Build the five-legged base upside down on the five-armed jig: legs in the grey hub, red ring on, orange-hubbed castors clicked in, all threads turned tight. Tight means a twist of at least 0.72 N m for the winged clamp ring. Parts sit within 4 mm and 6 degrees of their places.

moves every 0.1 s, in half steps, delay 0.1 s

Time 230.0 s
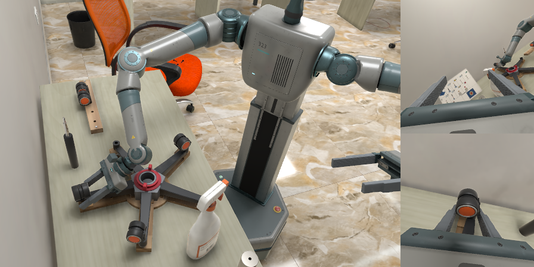C543 R423760430424553463456498590047e458677525 L611657389401507485489541590128e737638458

R491502496499500498460
R482496498499500498490
R482494498498500500490
R484492498498500501490
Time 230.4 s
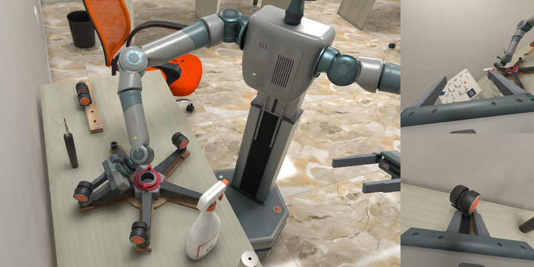C543 R424761430425555463455499589027e458676524 L610657388401507484489541590128e737639458

hold
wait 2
R491492502
R499492506498500501540
R501492506498500501540
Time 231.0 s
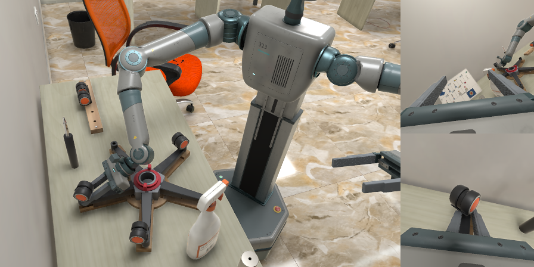C543 R424761430425554463455499589027e458676524 L610657388401507484489541590128e737639458

R503496505500500500540
R505496503500500500540
R503496503500500500535
hold
